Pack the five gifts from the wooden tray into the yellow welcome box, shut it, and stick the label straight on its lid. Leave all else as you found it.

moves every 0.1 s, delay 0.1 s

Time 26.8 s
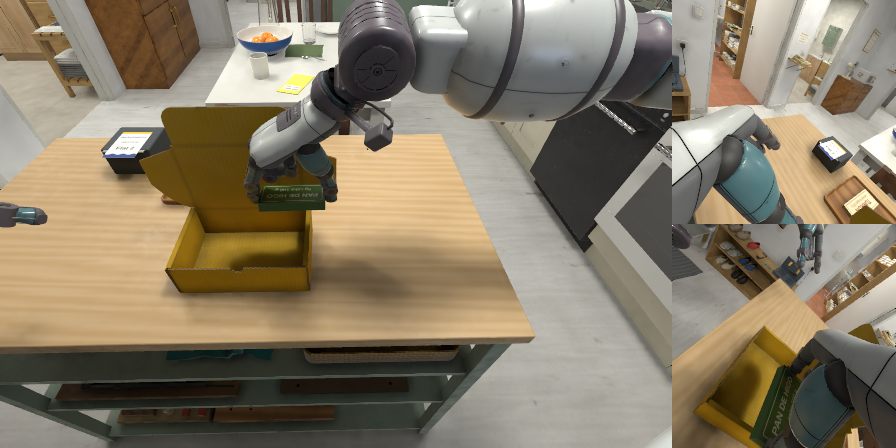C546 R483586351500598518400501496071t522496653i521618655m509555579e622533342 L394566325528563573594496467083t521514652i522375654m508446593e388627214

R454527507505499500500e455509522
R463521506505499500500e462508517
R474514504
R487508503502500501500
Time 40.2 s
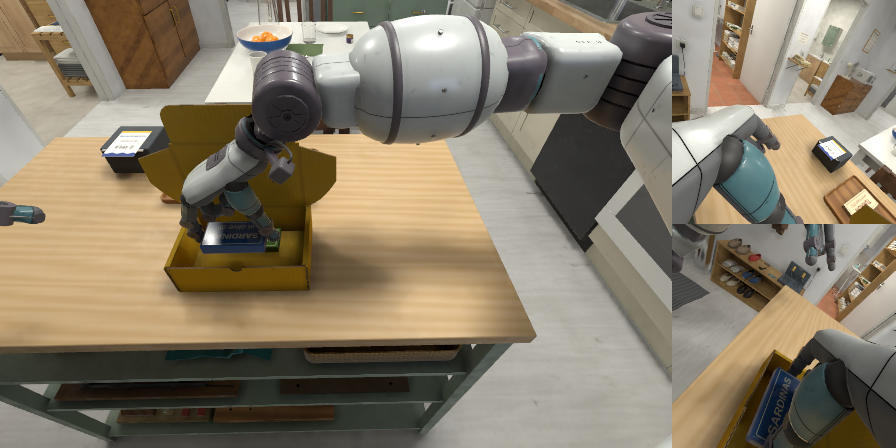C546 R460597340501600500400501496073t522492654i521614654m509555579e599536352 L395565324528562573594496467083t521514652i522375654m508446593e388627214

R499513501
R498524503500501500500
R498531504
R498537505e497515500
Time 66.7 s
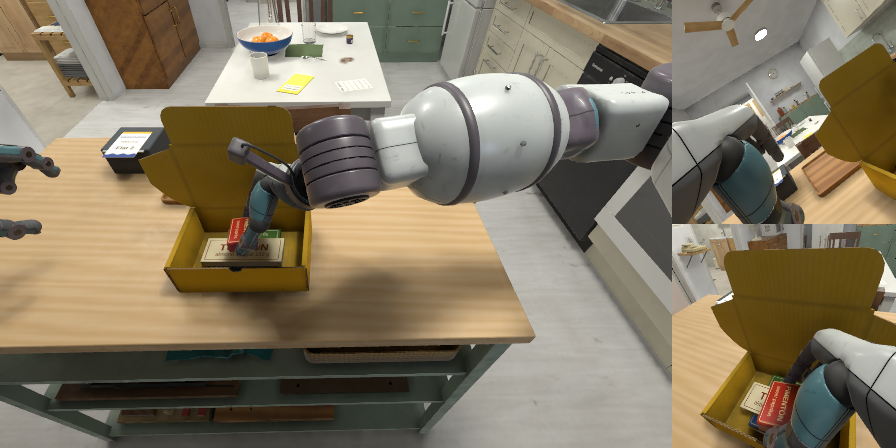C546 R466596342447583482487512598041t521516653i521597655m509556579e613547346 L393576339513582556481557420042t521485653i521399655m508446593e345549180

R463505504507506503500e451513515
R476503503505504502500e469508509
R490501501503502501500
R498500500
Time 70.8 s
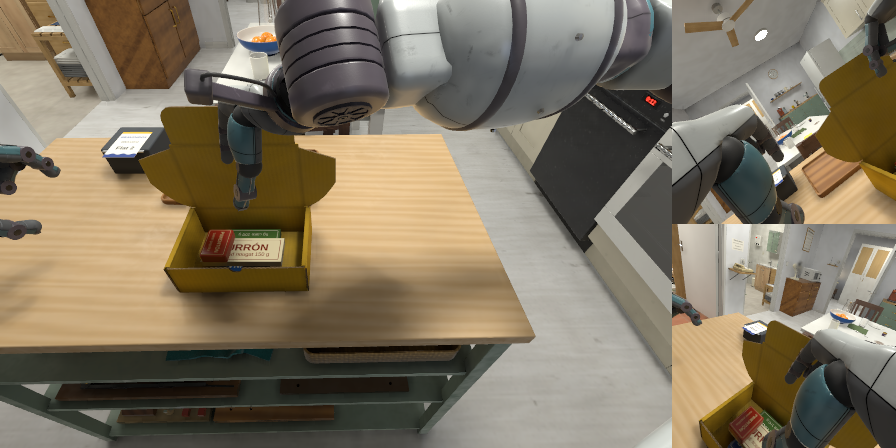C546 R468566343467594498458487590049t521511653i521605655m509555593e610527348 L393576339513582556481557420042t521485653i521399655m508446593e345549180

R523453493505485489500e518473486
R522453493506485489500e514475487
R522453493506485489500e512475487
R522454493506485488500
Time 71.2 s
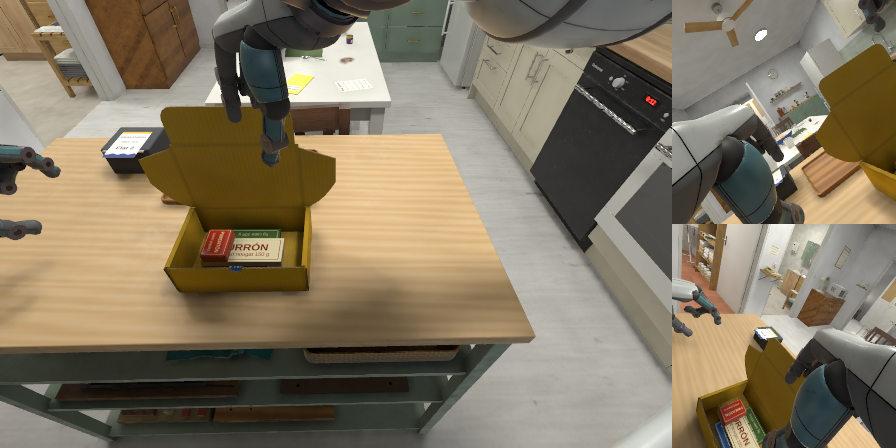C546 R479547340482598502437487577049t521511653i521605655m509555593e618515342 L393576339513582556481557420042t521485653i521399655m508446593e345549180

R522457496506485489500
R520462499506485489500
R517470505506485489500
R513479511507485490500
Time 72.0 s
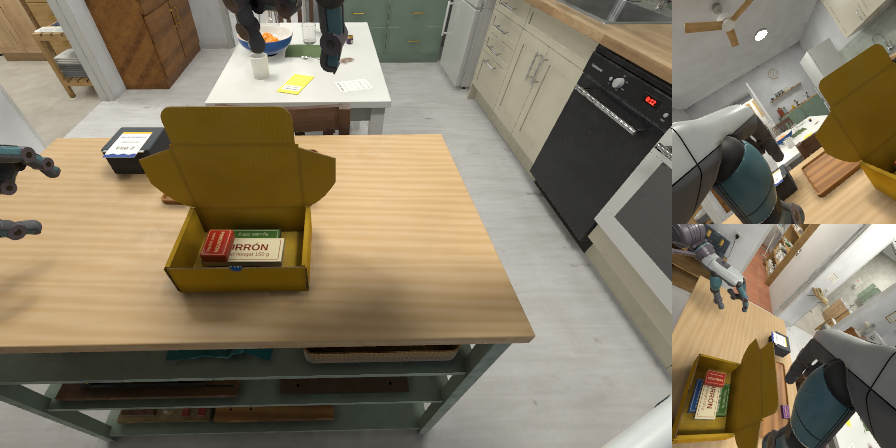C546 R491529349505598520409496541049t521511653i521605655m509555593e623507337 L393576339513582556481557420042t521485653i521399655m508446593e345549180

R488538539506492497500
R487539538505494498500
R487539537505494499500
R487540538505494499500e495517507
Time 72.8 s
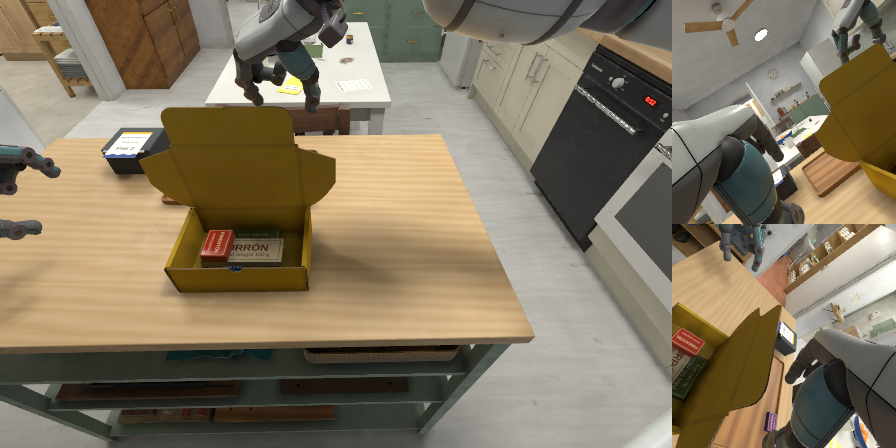C546 R480561382505594535402498520049t521511653i521605655m509555593e616521344 L393576339513582556481557420042t521485653i521399655m508446593e345549180

R487540538505494499500e488515508
R487539538505494499500
R487539538505494499500
R488540538505493499500
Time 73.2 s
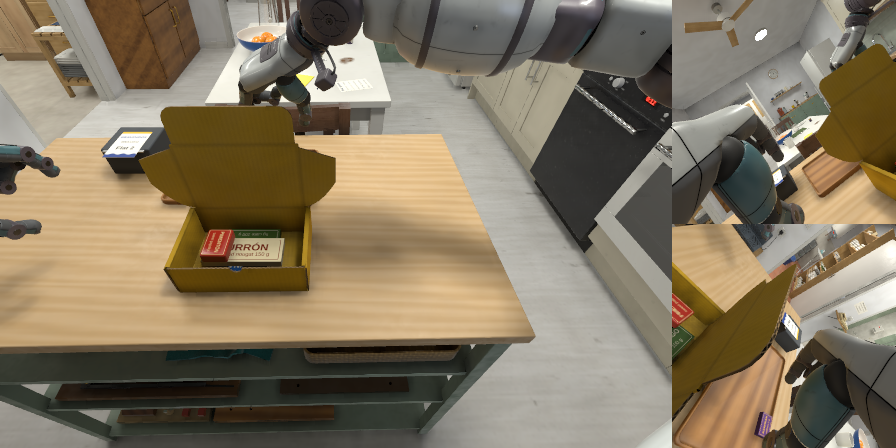C546 R474577398503591541401499511049t521511653i521605655m509555593e610528348 L393576339513582556481557420042t521485653i521399655m508446593e345549180

R488539538505493499500
R488539537505494499500e481515508
R488538536505494499500e479514508
R488534533505494499500e480515507
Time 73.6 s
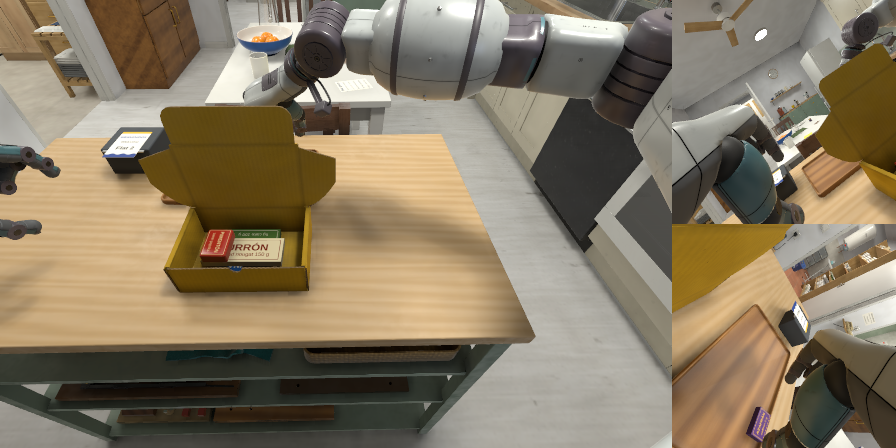C546 R470591412501589546400500502049t521511653i521605655m509555593e602535351 L393576339513582556481557420042t521485653i521399655m508446593e345549180

R491526525504496500500e485513505
R494517516503498500500
R497508508
R499502502
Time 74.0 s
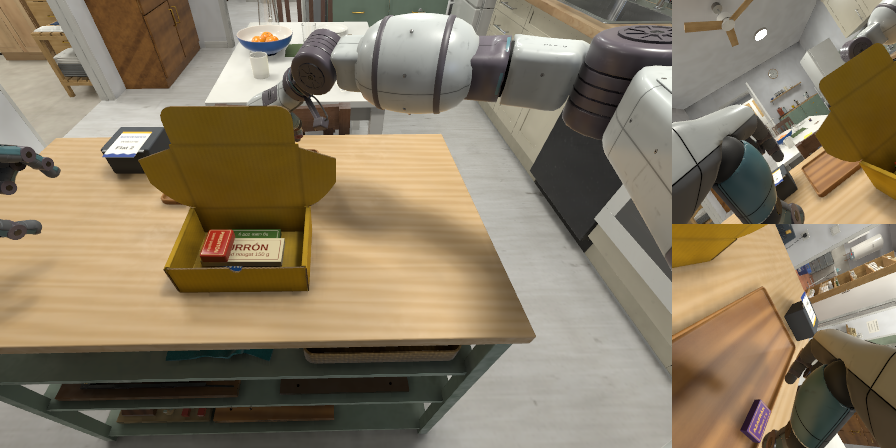C546 R466603424499586551400502496049t521511653i521605655m509555593e595540354 L394576339513582556481557420042t521485653i521399655m508446593e345549180

hold
hold
R500504504t500501500i500499500
R500510509t500503500i500498500
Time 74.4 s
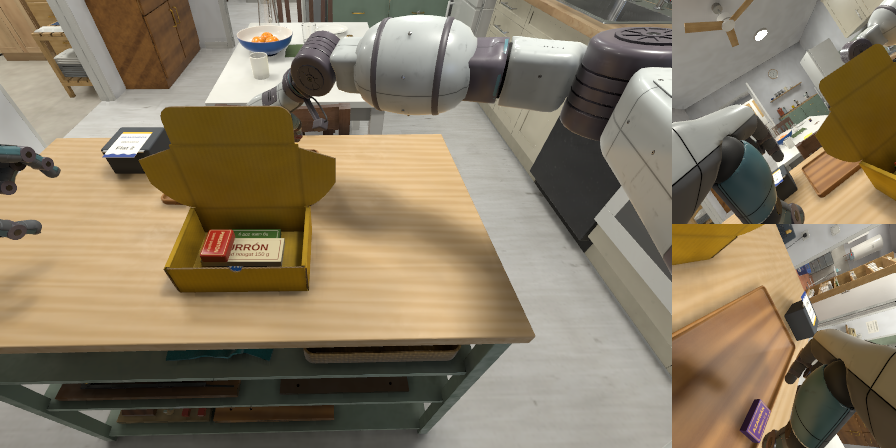C546 R466603424499586551400501496049t521511653i521605655m509555593e595540354 L393576339513582556481557420042t521485653i521399655m508446593e345549180

R499519517t500507500i501494500m500500497
R499526523t500501500i500499500m499500500
R499530521i500501500
R499528515t500497500m500500502e489511502
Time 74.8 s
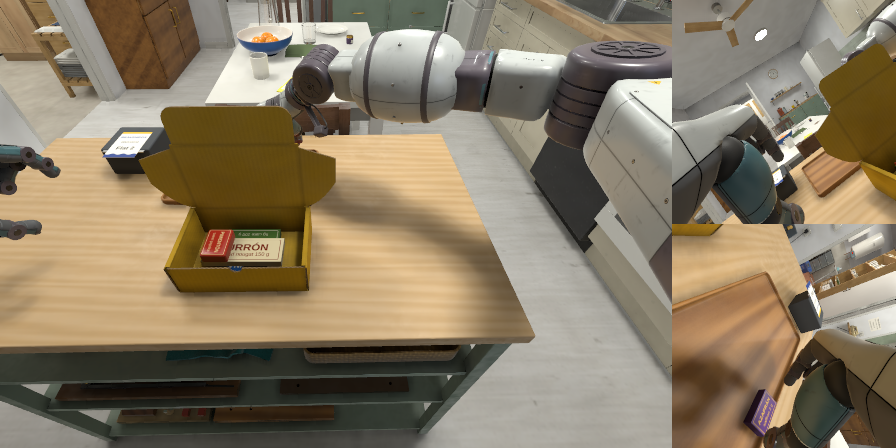C546 R465611432499586551400501496043t522515653i521602655m508554592e591544355 L393576339513582556481557420042t521485653i521399655m508446593e345549180

R500524507
R500518502
R500514500
R500509500
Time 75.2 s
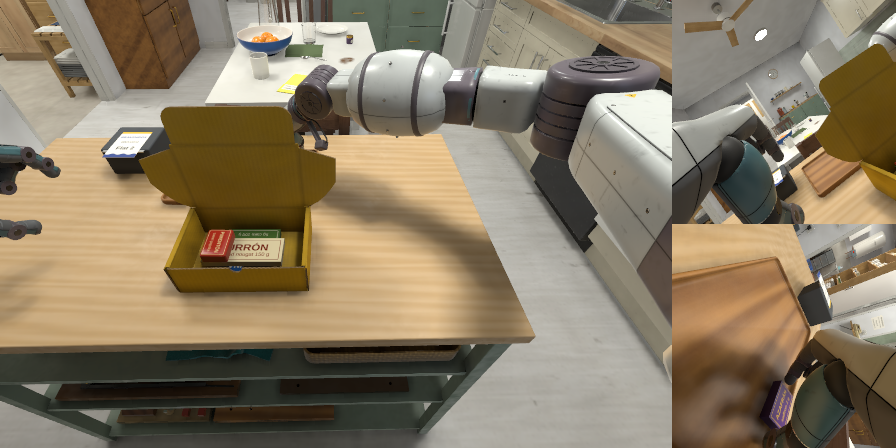C546 R465621434499586551400501496046t522513653i521603655m509555593e588549355 L393576339513582556481557420042t521485653i521399655m508446593e345549180

R501505500500501500500
Ri501501500
Ri501501500
hold
Rt501502500i501498500
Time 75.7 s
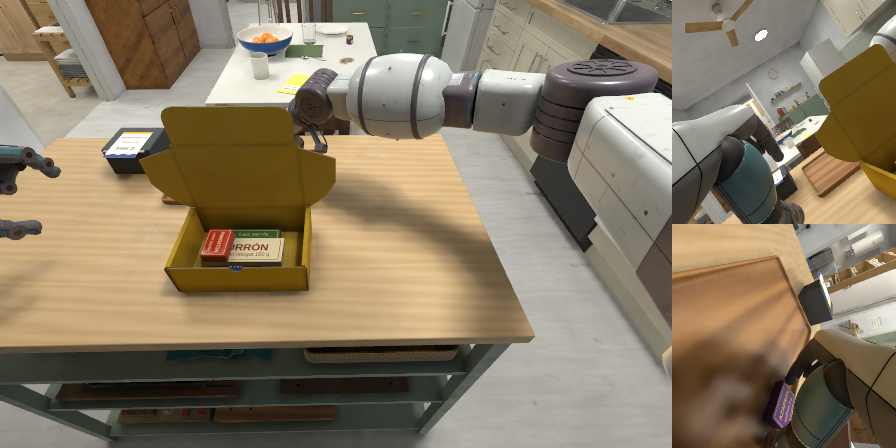C546 R465621434499586552400500497046t520513653i521603655m509555593e588550355 L393576339513582556481557420042t521485653i521399655m508446593e345549180

R500502501t501505500i501495500
R500500501
Rt501505500i501495500
R501500500t501504500i501495500
Rt500504500i500495500
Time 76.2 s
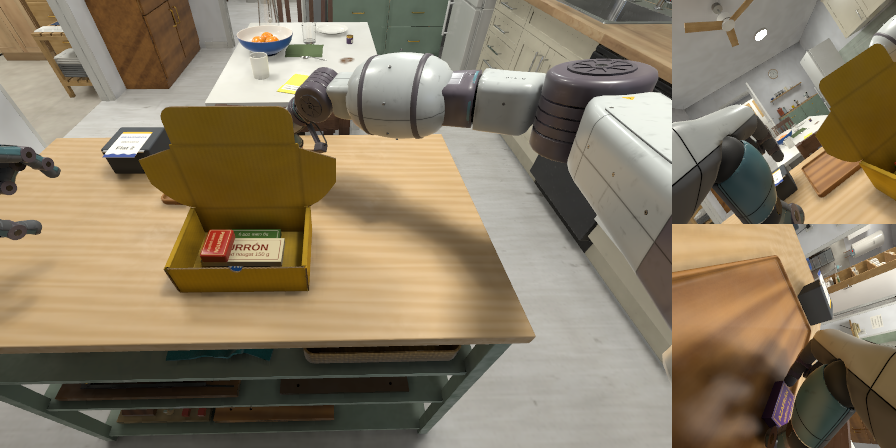C546 R465621434499586551400501496040t521517653i521599654m509555593e588549355 L393576339513582556481557420042t521485653i521399655m508446593e345549180

R501500500t500504500i500495500
Rt500504500i500495500
Rt501504500i501495500
Rt500499500i500499500
Rt500503500i500496500m500500499
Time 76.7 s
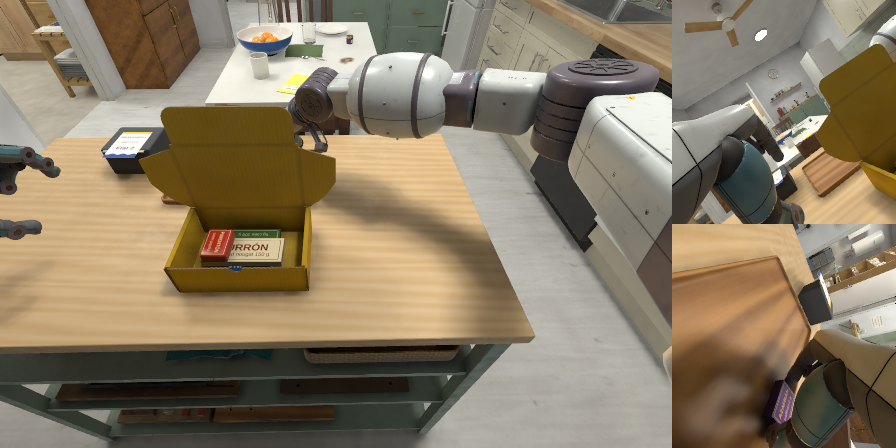C546 R465621434499586551400501497034t521521653i521595655m509555593e588549355 L393576339513582556481557420042t521485653i521399655m508446593e345549180

Rt501508499i501492499m500499496
Rt501512498i501489498
Rm500500496
Rt501512498i502488498m500500496
R500499500m500500496
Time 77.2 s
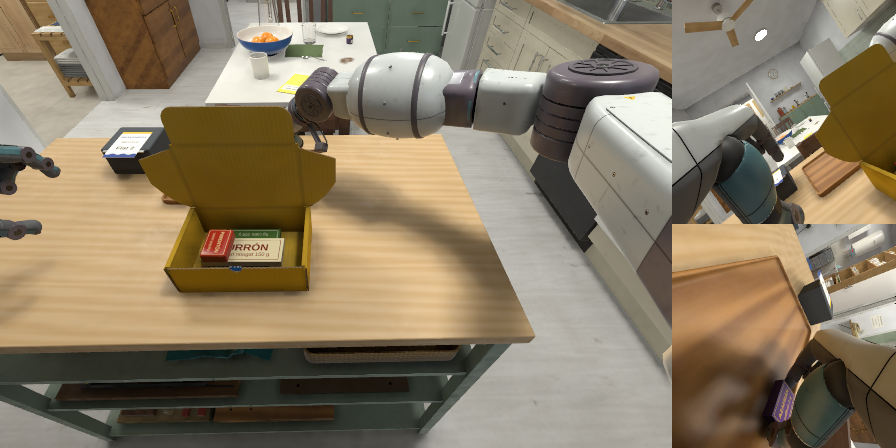C546 R465621434499586551400501497031t521523653i522593654m509554588e588549355 L393576339513582556481557420042t521485653i521399655m508446593e345549180

R500493500m500500496
R501484500m500500496
R505469496500499500500e510484499
R510459490m500500496e519479496
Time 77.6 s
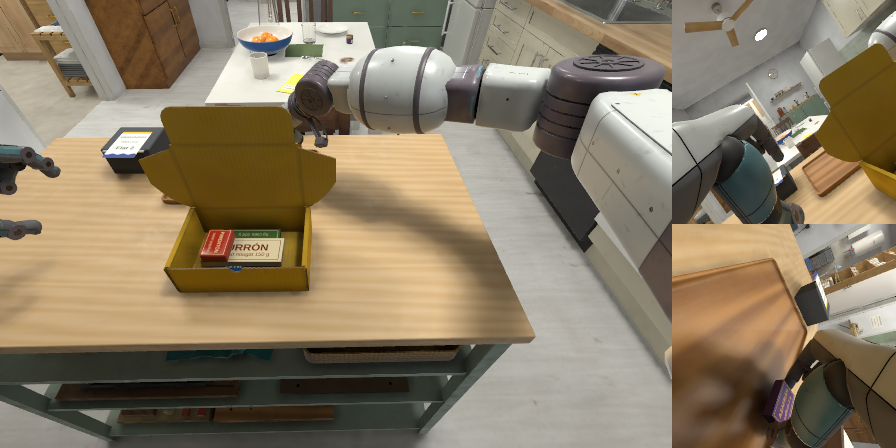C546 R466616434499586551400501496030t521523653i522593654m509554583e588548355 L394576339513582556481557420042t521485653i521399655m508446593e345549180

R520458481501498500500e532479491
R530464474501497500500e542483486
R536468470501496500500m500502498e546486483
R536469469501496501500e547488480
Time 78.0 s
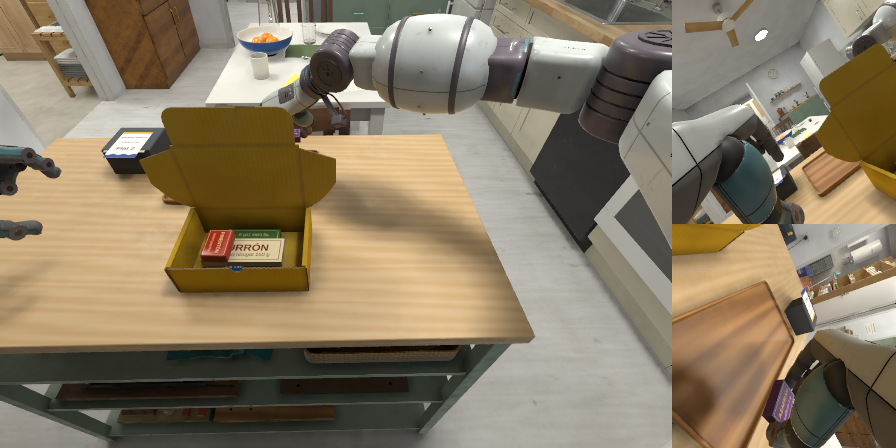C546 R475600426497585553400501493030t521523653i522593654m509554580e600540352 L393576339513582556481557420042t521485653i521399655m508446593e345549180

R536470469501496500500e544489479
R536470469501496500500e544489476
R535470468501496500500
R536470468500496500500
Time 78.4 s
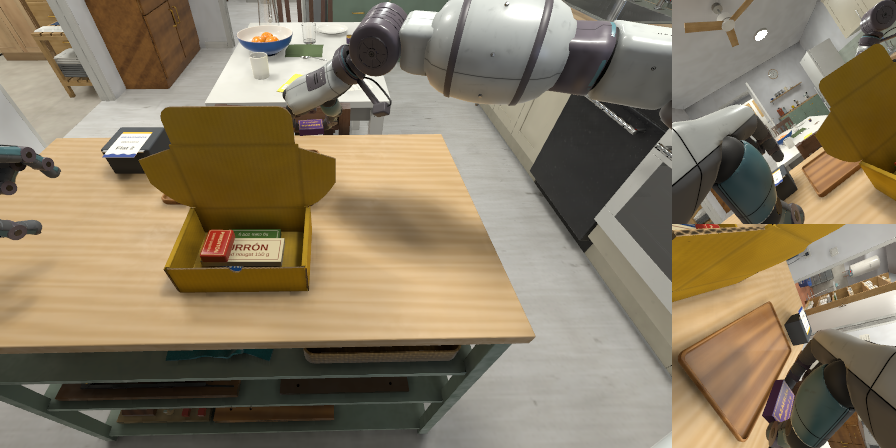C546 R488589415494583555401500488031t521523653i522593654m509556579e620535343 L394576339513582556481557420042t521485653i521399655m508446593e345549180

R535472466499496499500
R533471465499496499500
R529474461498495498500e531492474
R526476458496494497500e525491477
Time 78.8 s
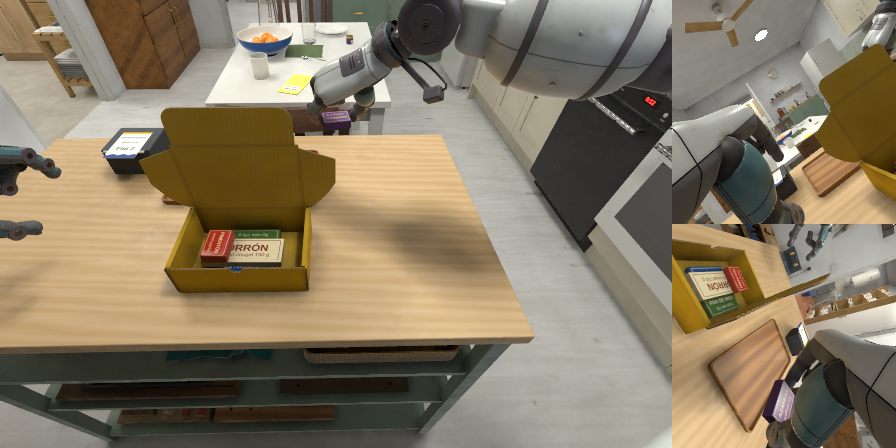C546 R504575399490583555402501481031t521523653i522593654m509556579e636533332 L393577339513582556481557420042t521485653i521399655m508446593e345549180

R521480454494493495500e520493481
R516483451492492494500e512495487
R508489448490492492500e505494495
R500495447489492491500e497494503
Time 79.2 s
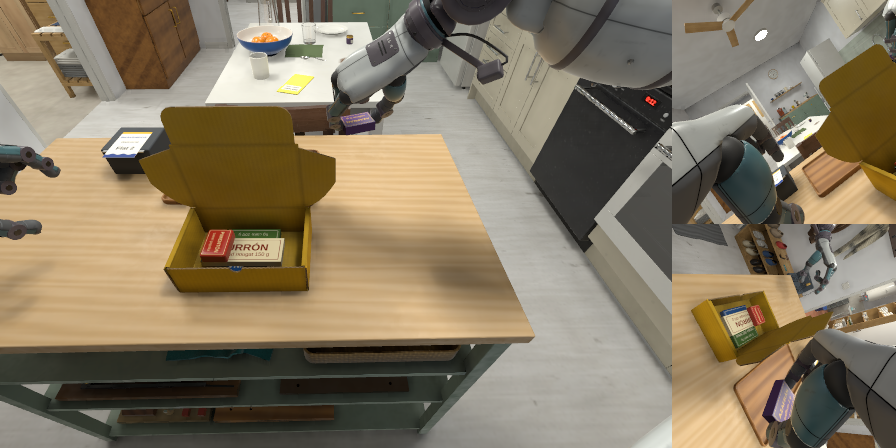C546 R513567379491588547404506471031t521523653i522593654m509556579e645530323 L393576339513582556481557420042t521485653i521399655m508446593e345549180

R490503449490494491500e490495510
R481512452491497493500e485496515
R471520459495501496500e481497518
R464526468499505500500e477499520
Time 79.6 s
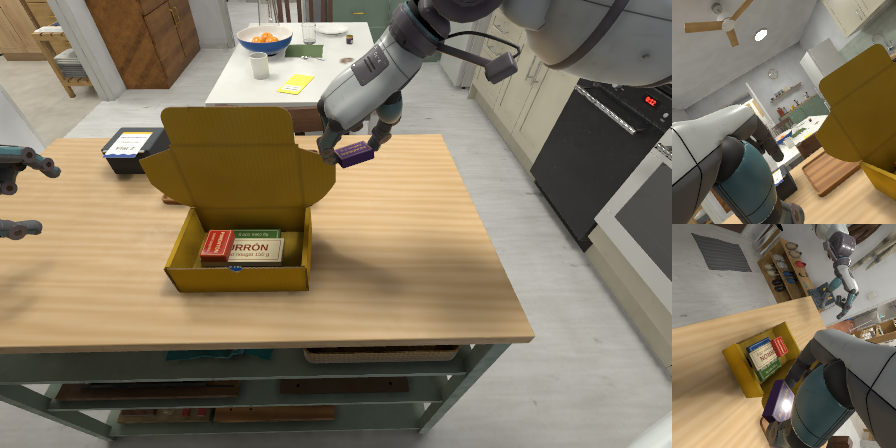C546 R508569357498593536408512464031t521523653i522593654m509556579e642528326 L393576339513582556481557420042t521485653i521399655m508446593e345549180

R459531477502508503500e475502522
R457534485504510505500
R456535491506512506500
R456535494508513507500
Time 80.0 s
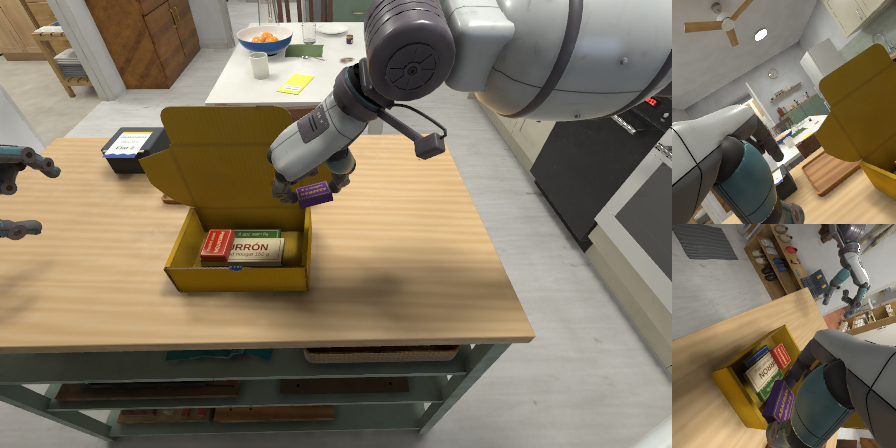C546 R494581349500592539404511474031t521523653i522593654m509556579e631528335 L394576339513582556481557420042t521485653i521399655m508446593e345549180

R457534494508512507500
R459531495508511507500
R469523497506509505500e464521518
R480516498504506504500e477513511
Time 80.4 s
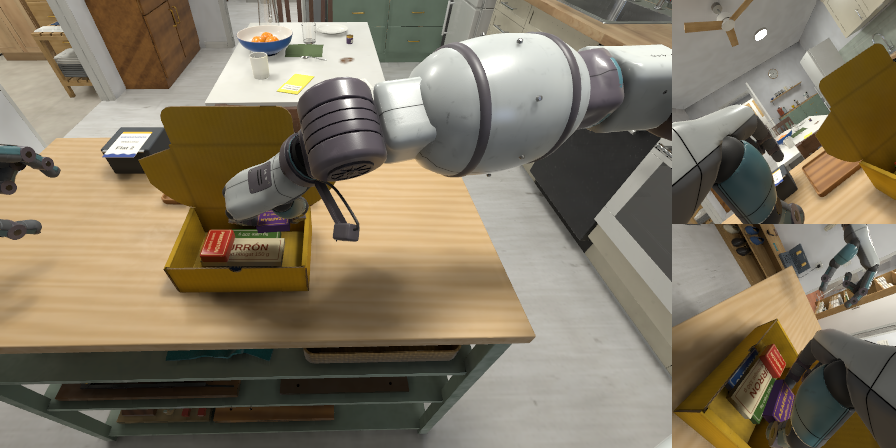C546 R475596346500587549400503495031t521523653i522593654m509556579e614536346 L394576339513582556481557420042t521485653i521399655m508446593e345549180

R491507500e489507504
Re498504501
hold
hold
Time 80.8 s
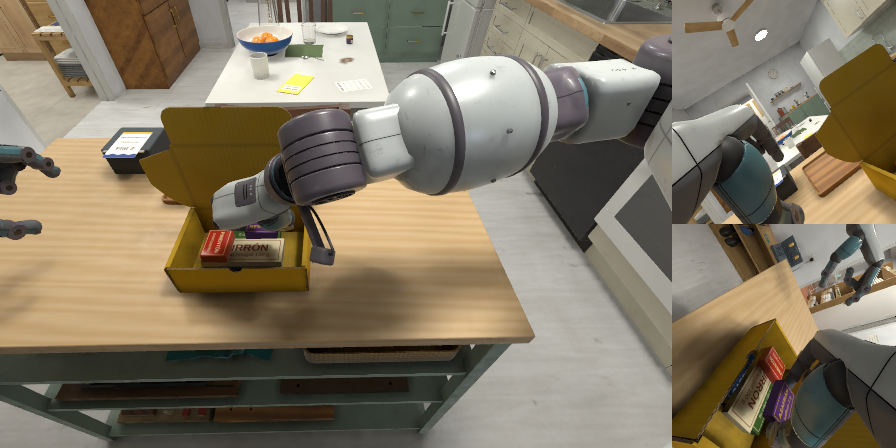C546 R471598346500586551400501498031t521523653i522593654m509556579e607540349 L393576339513582556481557420042t521485653i521399655m508446593e345549180

R499505500
R499513500501499500500
R499523501501498500500
R499529501500498500500
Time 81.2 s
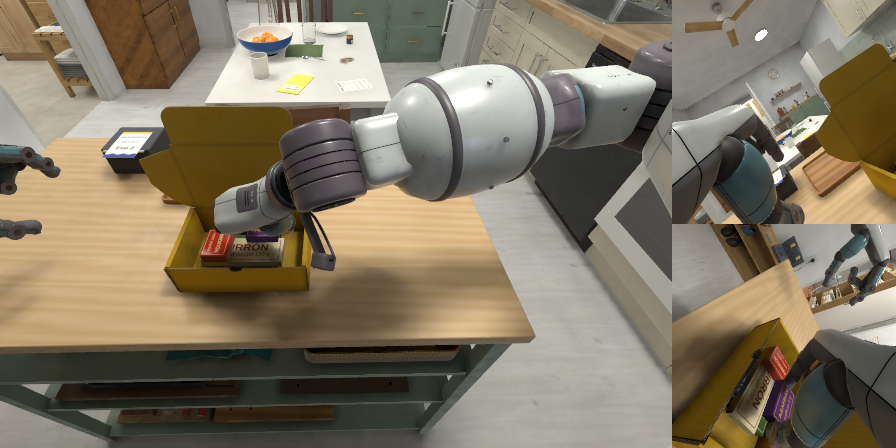C546 R471602346499586552400501497031t521523653i522593654m509556579e608542349 L394576339513582556481557420042t521485653i521399655m508446593e345549180

R499527501
R499520500500499500500e499507500
R500513500e499505499
R500508500e500505499
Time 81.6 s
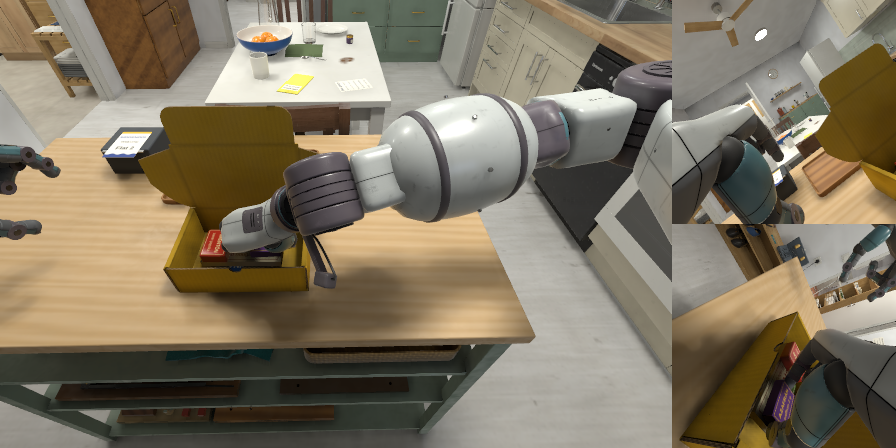C546 R470612346499586552400501496031t521523653i522593654m509556579e607547349 L393576339513582556481557420042t521485653i521399655m508446593e345549180

R500505500e500503500
hold
hold
hold
R500501500t501506500i501494500
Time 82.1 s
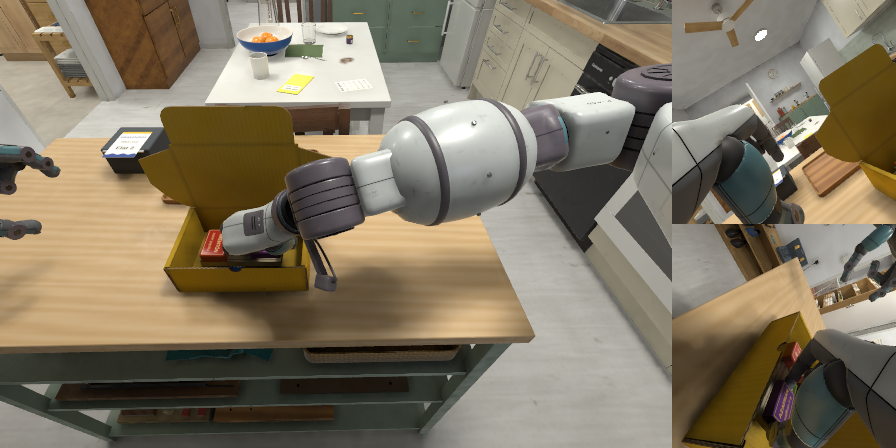C546 R470613346498585552400500495031t521523653i522592654m509556579e607548349 L393576339513582556481557420042t521485653i521399655m508446593e345549180

R500499500t500501500i500501500
Rt500499500
hold
Rt500499500i500500499
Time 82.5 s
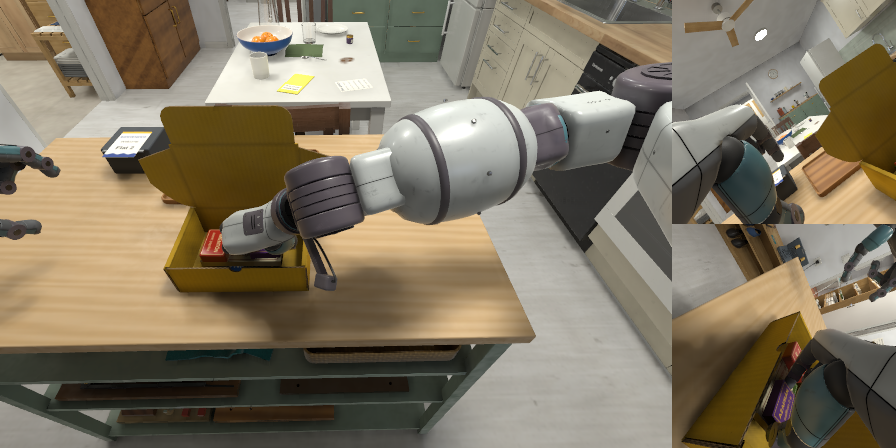C546 R470612346498586552400501495034t521521653i522594654m509556579e607548349 L394576339513582556481557420042t521485653i521399655m508446593e345549180

R500499500t500499500i500501500
Rt500496500i500504500
hold
Rm500499503
